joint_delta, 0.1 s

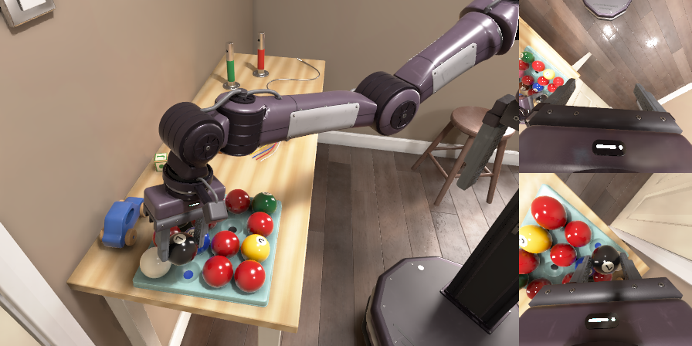R joints 59 6 6 42 -14 -88 93, 743 -296 893, 23 1 -97, 97 5 23, 53. L joints 135 5 -117 75 -84 48 152, 512 24 1125, 0 0 -100, 0 100 0, 110. Torso joints 686. Camera 827 49 1344, -43 -62 -66, -83 56 1

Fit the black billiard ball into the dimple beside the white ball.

R497498501507500497501494
